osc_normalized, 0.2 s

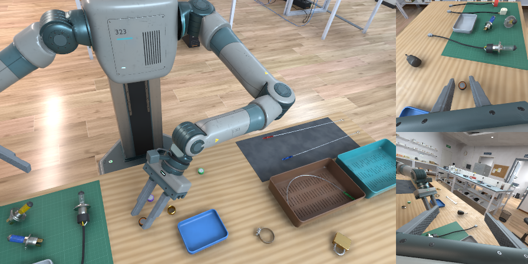R 571 -402 228, 68 71 -22, 73 -67 11, 128. L 626 -136 30, 23 -59 -77, -93 -37 0, 40. Camera 982 -162 706, -64 31 -70, 38 92 6

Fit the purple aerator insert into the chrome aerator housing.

[0.000, 0.000, 0.000, 0.000, 0.000, 0.000, -1.00, -0.078, 0.053, 0.079, 0.014, -0.006, 0.000, 0.37]
